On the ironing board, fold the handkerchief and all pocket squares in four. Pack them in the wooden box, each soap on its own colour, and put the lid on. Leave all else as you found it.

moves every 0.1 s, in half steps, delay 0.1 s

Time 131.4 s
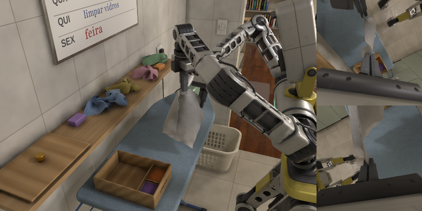C530 R548648496475589461417500555002e618578557 L528617474504600502543500410002e549582408

R519480527513490492500e506510513 L517514490503466496500e506490471
R519476525515492492500e506500503 L520514488503464496500
R517472524517492492500 L522516489503464496500
R517470522517490492500 L522520489504466497500
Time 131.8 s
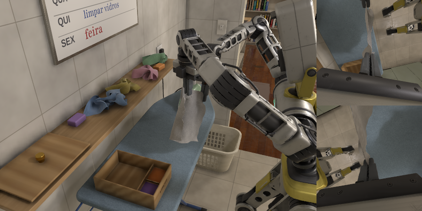C530 R552644502483594470413500549002e619580559 L533621472507600506566500425002e550581402

R517466520517490490500 L524522489504466497500
R516460518517490490500 L524522489503466496500
R516460516515492492500 L523522491503468496500
R514462514515492494500 L521524491502470498500
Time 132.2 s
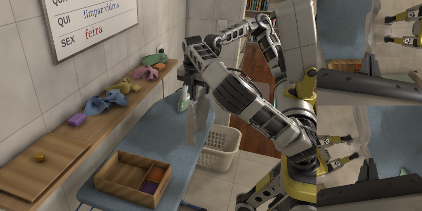C530 R556636506491598481410500543002e620576556 L538626469507599510583500444002e551580395

R511470509511494495500 L517518492502476498500
R507480505509496495500 L511512493502484498500
R503490504 L504508497500492498500
R502496502
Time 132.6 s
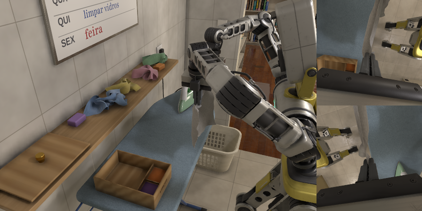C530 R558630507495599489408500539002e621573553 L541629468506599513591500458002e552580390

hold
hold
hold
hold
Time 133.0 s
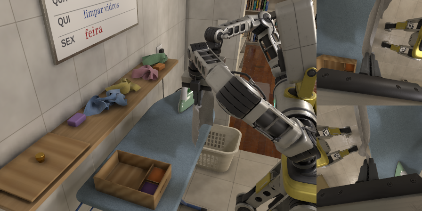C530 R558629507496599489408500539002e621573553 L541629468507599513591499458002e552580390

hold
hold
hold
hold
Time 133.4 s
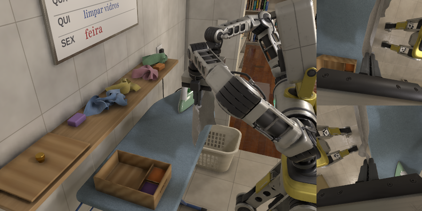C530 R558629507496599489408500539002e621573553 L541629468507599513591499458002e552580390

hold
hold
hold
hold
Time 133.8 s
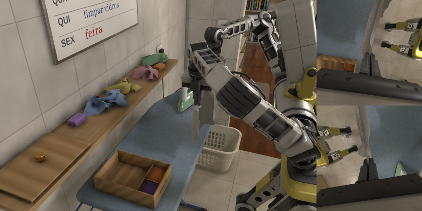C530 R558629507496599489408500539002e621573553 L541629468507599513591499458002e552580390

hold
hold
hold
hold
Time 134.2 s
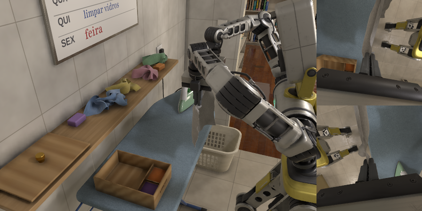C530 R558629507496599489408500539002e621573553 L541629468507599513591499458002e552580390

hold
hold
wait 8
L501500496
R508504499 L509504493
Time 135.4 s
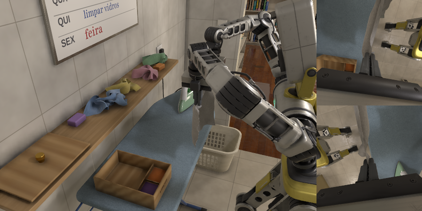C530 R558629507496599489408500539002e621573553 L541629468507599513591499458002e552580390

R519510494 L517508490
R532516488e512510518 L528514488498500502500
R538520485e513512522 L536522485
R536526487500498500500e514508516 L536528485498502502500
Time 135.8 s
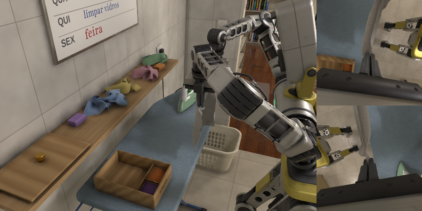C530 R562631506495599489408500539002e623574555 L545631466506599513591500459002e553580388

R530532488e511504509 L530532486
R519538492 L517538490
R510542497 L507542495
R504548499 L503548496
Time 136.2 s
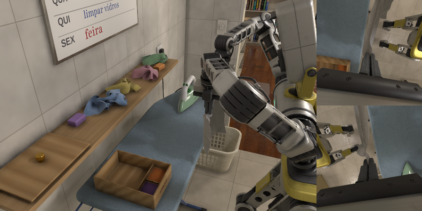C530 R568638503495599489408500538002e624575557 L552638464506599513591500458002e554580385

R504554501 L503554496
R504558501 L503556496
R502558500e488508502 L500558498
R502558500 L498558498
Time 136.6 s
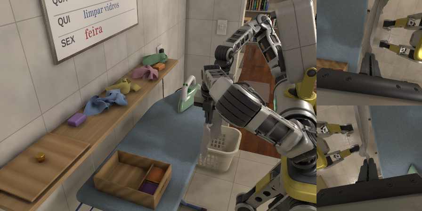C530 R569649503496599489408500538002e621578558 L553649463506599513591500458002e551583385

R502558500 L498558498
R502556500 L498556498
R500556502e475522507 L496556499e488510515
R496556501e470532512 L492556501
